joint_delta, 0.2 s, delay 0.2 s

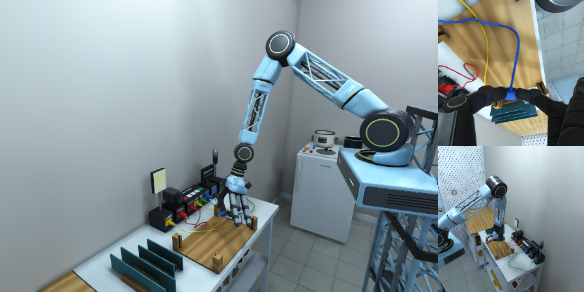R joints 28 52 25 125 -29 -2 -121, 613 35 134, 20 31 -93, -75 66 6, 14, tips 0 -20 157, 30 126 156, 0 17 159, -30 123 158. Torso joints 759. Camera 381 921 710, 27 -92 -28, -96 -29 1

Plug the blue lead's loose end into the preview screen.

R569463459525528484557486t500520488i500500500m500468478r500503497
